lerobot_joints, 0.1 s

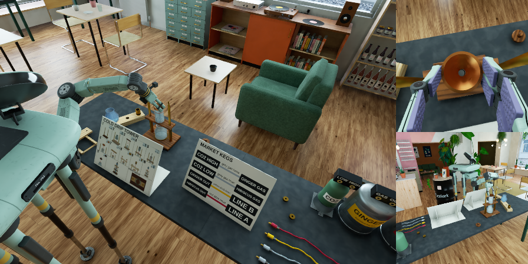R joints -27 108 69 108 91 86 -54, 701 -281 282, 44 -26 -86, -51 -86 -1, 58. Torso joints 611. Base. Camera -277 -674 1073, 71 10 -69, 19 -98 5
{"j1.pos": -27.4, "j2.pos": 108.2, "j3.pos": 68.5, "j4.pos": 107.7, "j5.pos": 90.8, "j6.pos": 85.9, "j7.pos": -53.7, "grip.pos": 48, "t1.pos": 610.5, "forward.pos": 0.0, "left.pos": 0.0, "turn_left.pos": 0.0}

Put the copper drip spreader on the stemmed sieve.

{"j1.pos": -27.4, "j2.pos": 108.2, "j3.pos": 68.5, "j4.pos": 107.7, "j5.pos": 90.8, "j6.pos": 85.9, "j7.pos": -53.7, "grip.pos": 62, "t1.pos": 610.6, "forward.pos": 0.0, "left.pos": 0.0, "turn_left.pos": 0.0}
